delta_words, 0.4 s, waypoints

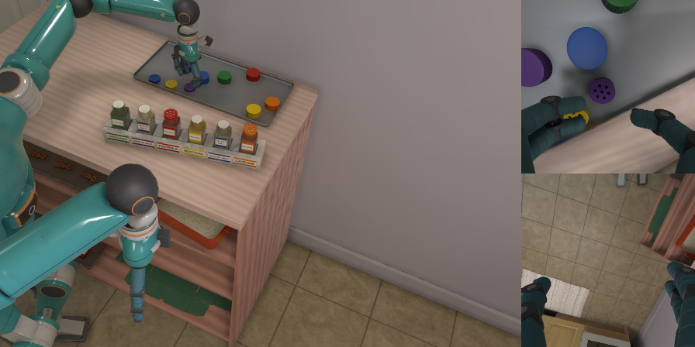R -133 797 441, 0 100 0, 5 0 100, 126, tips 0 -75 146, 12 74 147, -12 74 147. L -140 1018 1238, 0 100 0, 54 0 -84, 44, tips 0 31 130, 12 -30 131, -12 -30 131. Base. Camera 1947, 6 76 65, 100 -8 0

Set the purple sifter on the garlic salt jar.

R right 0 L right 2 down 6 away 10 tipaway 0 close 1t500500500i500499500m500500500 B500500500
